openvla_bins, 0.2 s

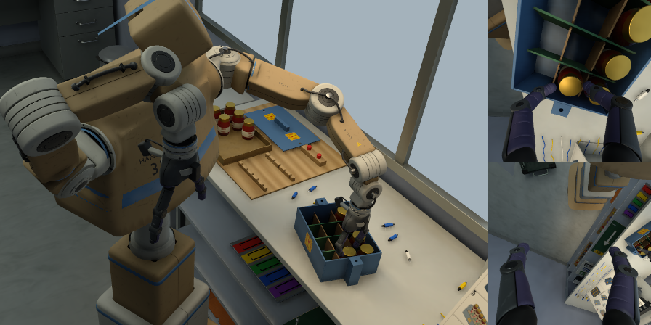R -123 98 1050, -7 80 60, 53 -48 70, 126, tips 0 -74 146, 0 74 147. L 305 250 1603, -7 80 60, 79 -32 52, 43, tips 0 30 146, 0 -29 146. Base. Camera 1222, 7 -80 -59

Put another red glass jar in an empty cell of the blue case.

128 128 128 128 128 128 255 128 128 128 128 128 128 122 102 129 128 129 129 98 128 130 128 128 125 128 128 128 128
